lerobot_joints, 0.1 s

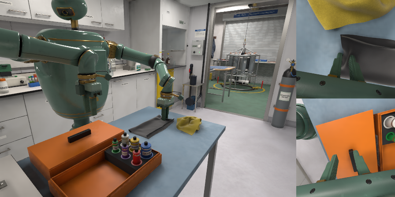R joints 105 48 -108 127 118 -93 21, 363 -186 150, -1 -1 -100, 100 -10 -1, 37. L joints 78 37 -95 85 104 -85 71, 500 202 13, 0 -5 -100, -7 -100 5, 18. Torso joints 389. Base. Camera 906 -574 391, -53 79 -29, 83 56 0
{"right_j1.pos": 105.0, "right_j2.pos": 47.6, "right_j3.pos": -108.0, "right_j4.pos": 126.7, "right_j5.pos": 117.8, "right_j6.pos": -93.3, "right_j7.pos": 21.4, "right_grip.pos": 34, "left_j1.pos": 77.5, "left_j2.pos": 37.0, "left_j3.pos": -94.8, "left_j4.pos": 85.1, "left_j5.pos": 103.9, "left_j6.pos": -85.5, "left_j7.pos": 70.8, "left_grip.pos": 16, "t1.pos": 388.7, "forward.pos": 0.0, "left.pos": 0.0, "turn_left.pos": 0.0}

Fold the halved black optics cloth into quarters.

{"right_j1.pos": 105.0, "right_j2.pos": 47.5, "right_j3.pos": -108.0, "right_j4.pos": 126.5, "right_j5.pos": 117.8, "right_j6.pos": -93.3, "right_j7.pos": 21.3, "right_grip.pos": 34, "left_j1.pos": 77.1, "left_j2.pos": 36.5, "left_j3.pos": -94.9, "left_j4.pos": 84.8, "left_j5.pos": 103.4, "left_j6.pos": -85.1, "left_j7.pos": 70.9, "left_grip.pos": 10, "t1.pos": 388.5, "forward.pos": -0.1, "left.pos": 0.2, "turn_left.pos": 0.0}
